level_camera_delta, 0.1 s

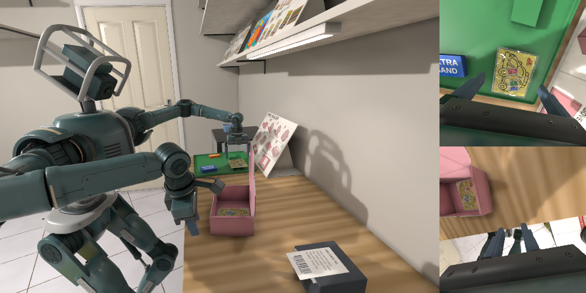R -81 358 481, 12 95 28, 5 27 -96, 35. L 80 428 1165, -1 100 0, 99 1 12, 110. Base. Camera 500, -1 30 95, 100 5 0

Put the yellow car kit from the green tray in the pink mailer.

L500529502500500500500
